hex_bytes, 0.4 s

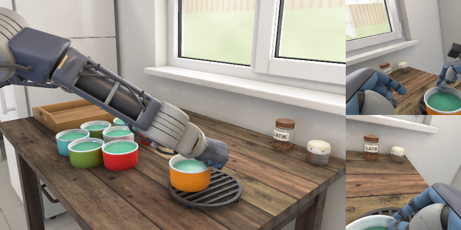R 93 326 667, 1 80 60, 100 -3 2, 0, tips 12 33 104, 14 43 105, 5 38 53, -8 36 47. L -84 234 738, 47 72 -51, -87 27 -41, 33, tips 13 -7 104, 13 -71 105, 5 -36 62, -9 -34 55. Camera 1159, 0 29 96, 100 0 0

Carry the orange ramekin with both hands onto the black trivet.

76F9487A873E80D8FBFF88138008068008008008008008007FF8127FB73D8176DA80080080094F800800800800800800800800800800800800
